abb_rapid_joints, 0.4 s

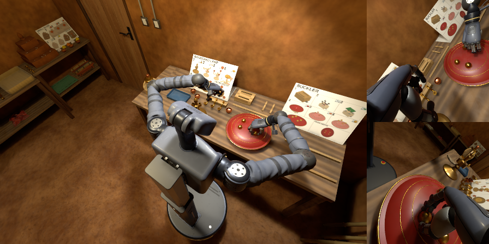R joints 80 42 -95 79 122 -68 -82, 527 -169 96, 0 -1 -100, -31 95 -1, 25, tips 15 21 124, 24 59 126, 6 63 125, -10 40 66, -22 39 60. L joints 90 50 -70 121 74 -80 44, 490 130 312, 0 0 -100, -89 45 0, 29, tips 16 -17 107, 17 -77 108, 6 -44 74, -10 -40 66, -21 -39 60. Torso joints 668. Base. Camera -213 -275 1165, 41 44 -80, 60 -79 -12
T_ROB_R: MoveAbsJ [80.3,42.2,-95.3,79.1,122.4,-68.1,-81.5], vmax, fine, tool0;
T_ROB_R: g_MoveTo 24.9;
T_ROB_R: Set_thumb [14.9,21.1,124.3];
T_ROB_R: Set_index [24.4,59.3,126.2];
T_ROB_R: Set_middle [5.9,62.9,125.2];
T_ROB_R: Set_ring [-9.8,40.2,66.3];
T_ROB_R: Set_little [-21.5,39.2,59.6];
T_ROB_L: MoveAbsJ [89.8,50.1,-70.2,121.2,74.3,-80.2,44.4], vmax, fine, tool0;
T_ROB_L: g_MoveTo 28.8;
T_ROB_L: Set_thumb [15.9,-16.7,106.6];
T_ROB_L: Set_index [16.6,-77.4,108.1];
T_ROB_L: Set_middle [6.3,-43.5,74.3];
T_ROB_L: Set_ring [-9.6,-40.1,66.1];
T_ROB_L: Set_little [-21.4,-38.7,59.7];
Set_torso [667.5];
Set_base [0.0,0.0,0.0];

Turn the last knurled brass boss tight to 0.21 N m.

T_ROB_R: MoveAbsJ [80.3,42.2,-95.3,79.0,122.3,-68.1,-81.5], vmax, fine, tool0;
T_ROB_R: g_MoveTo 5.8;
T_ROB_R: Set_thumb [17.0,48.7,116.4];
T_ROB_R: Set_index [20.9,46.1,120.6];
T_ROB_R: Set_middle [5.9,52.0,120.4];
T_ROB_R: Set_ring [-9.8,40.2,63.3];
T_ROB_R: Set_little [-20.5,39.2,56.6];
T_ROB_L: Set_thumb [15.9,-15.8,107.0];
T_ROB_L: Set_index [16.6,-77.4,108.0];
T_ROB_L: Set_middle [6.3,-43.5,74.4];
T_ROB_L: Set_ring [-9.6,-40.2,66.2];
T_ROB_L: Set_little [-21.3,-38.7,59.8];
